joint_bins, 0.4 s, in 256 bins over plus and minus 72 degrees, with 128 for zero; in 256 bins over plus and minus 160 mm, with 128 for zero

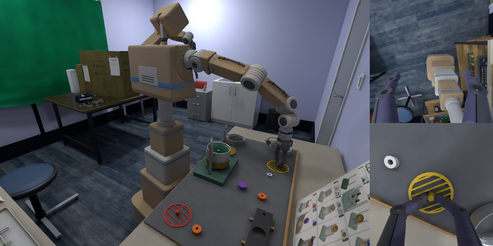R joints 23 82 -74 48 -43 24 26, 137 -725 35, 0 0 -100, 77 64 0, 11, tips 0 -15 147, 0 13 147. L joints 128 10 -120 90 -68 37 -103, 411 149 353, 0 0 -100, 0 -100 0, 126, tips 0 75 146, 0 -74 147. Torso joints 605. Base. Camera -762 -941 590, 66 65 -38, 70 -71 0

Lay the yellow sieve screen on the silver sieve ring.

124 132 129 136 131 127 133 0 128 137 124 128 116 122 128 128 128 128 128 128 128 255 128 128 128 128 128 128 128 128 128 128
